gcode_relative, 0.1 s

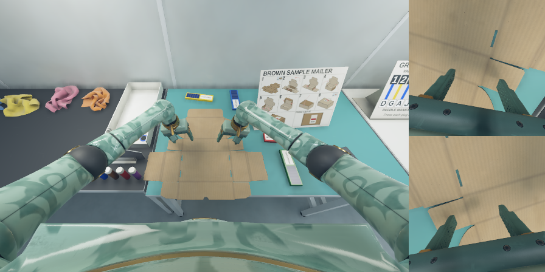R 502 -111 51, 2 23 -97, -1 97 23, 80. L 508 105 53, 2 -24 -97, -2 97 -24, 79. Base. Head 0 55. Camera 98 0 667, 57 0 -82, 0 -100 0

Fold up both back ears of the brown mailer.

T1 G91 G1 X0.1 Y-14.4 Z-8.0 A-1.9 B0.0 C-0.1 S84.6
T2 G91 G1 X0.1 Y14.6 Z-8.6 A2.0 B0.1 C0.0 S84.9
